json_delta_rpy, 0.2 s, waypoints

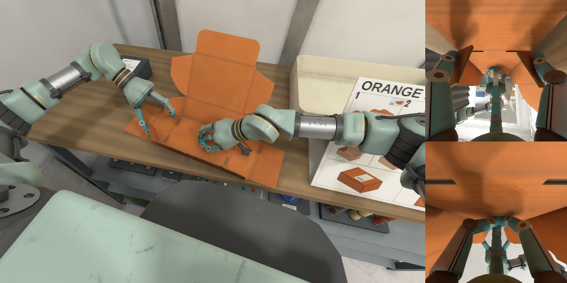R 424 166 853, 7 72 -69, -83 42 36, 0, tips 0 1 142, 2 9 146, -7 5 148. L 436 293 904, -7 -74 -67, 89 26 -37, 105, tips 0 77 148, 69 -37 148, -23 -13 144. Base. Head 19 55. Camera 92 24 1363, 54 18 -82, 32 -95 0

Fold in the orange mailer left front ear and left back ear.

{"right": {"position": {"x": -2.3, "y": 2.1, "z": -9.1}, "rotation": {"roll": -0.5, "pitch": 0.4, "yaw": 0.0}, "grip": 0.31, "thumb": {"thumb_x": 0.0, "thumb_y": 21.9, "thumb_z": -16.0}, "index": {"index_x": -31.4, "index_y": -26.1, "index_z": -33.4}, "middle": {"middle_x": 37.3, "middle_y": -22.6, "middle_z": -36.6}}, "left": {"position": {"x": -1.0, "y": -14.5, "z": 0.9}, "rotation": {"roll": 0.1, "pitch": 0.1, "yaw": 0.0}, "grip": 0.73, "thumb": {"thumb_x": 0.0, "thumb_y": -1.2, "thumb_z": 0.5}, "index": {"index_x": -1.2, "index_y": -0.5, "index_z": 0.4}, "middle": {"middle_x": -1.3, "middle_y": -0.7, "middle_z": 0.1}}}
